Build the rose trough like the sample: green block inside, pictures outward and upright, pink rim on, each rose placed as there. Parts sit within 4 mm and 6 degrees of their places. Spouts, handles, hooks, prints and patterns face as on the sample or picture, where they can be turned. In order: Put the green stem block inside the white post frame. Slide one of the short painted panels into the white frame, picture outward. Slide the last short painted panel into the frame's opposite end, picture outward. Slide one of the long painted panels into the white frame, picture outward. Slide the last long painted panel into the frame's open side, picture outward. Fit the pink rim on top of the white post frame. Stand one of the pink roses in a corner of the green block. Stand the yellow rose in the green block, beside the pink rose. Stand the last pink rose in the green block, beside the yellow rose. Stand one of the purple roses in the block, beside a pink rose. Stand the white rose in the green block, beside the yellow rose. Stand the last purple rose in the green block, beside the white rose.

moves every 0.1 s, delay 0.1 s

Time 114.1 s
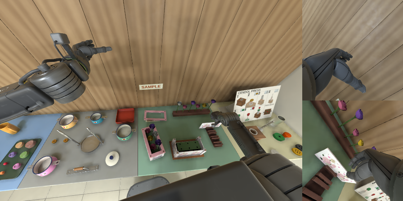C548 R616661349534594500490504599016t512525604i520554605m505554605r492534555l482533550e605607252 L456533345554503584584499446080t513510603i518411604m503410605r489410602l476412586e387551266

hold
R499506498501500500500
R499513498
R499516498
R499514498
R499509498
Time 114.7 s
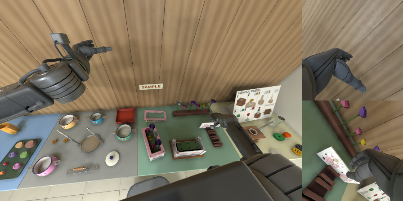C548 R616666348534594500490503599016t512526604i520554605m505554605r492534555l482533550e604609252 L456533345554503584584499446080t513510603i518411604m503410605r489410602l476412586e387551266

hold
hold
hold
Rt500502500i500497500m500497500
Rt500504500i500495500m500495500
Rt500504500i500495500m500495500
